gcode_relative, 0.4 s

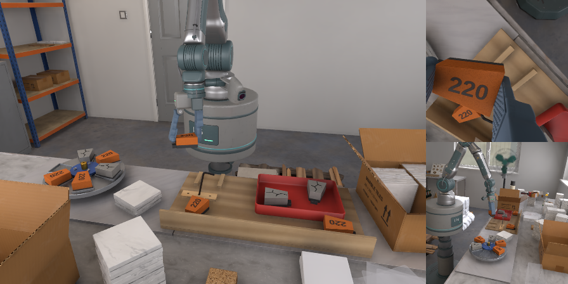R 428 136 962, 10 7 -99, -70 72 -2, 66. Base. Camera 1157 610 1353, -79 -44 -42, -49 87 -1

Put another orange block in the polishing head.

G91 G1 X40.6 Y-81.2 Z0.3 A4.5 B-0.9 C-39.0 S56.2
